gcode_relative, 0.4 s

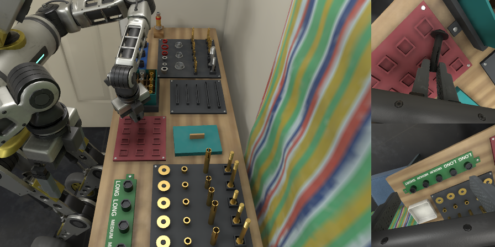R 342 -306 270, 0 0 -100, 0 100 0, 110. L 365 59 60, 6 24 -97, 66 72 21, 13. Base. Camera 619 -617 777, -9 68 -72, 99 17 4

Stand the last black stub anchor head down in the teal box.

T2 G91 G1 X10.2 Y-8.3 Z9.5 A-7.8 B-11.6 C8.4 S7.9
